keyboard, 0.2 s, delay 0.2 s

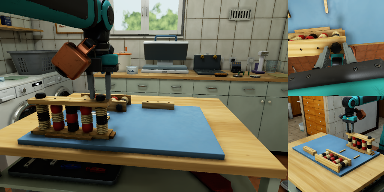R -133 144 537, 0 100 0, 100 0 1, 37. Camera 1180, 0 26 96, 100 0 0

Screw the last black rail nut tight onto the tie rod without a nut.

> q11
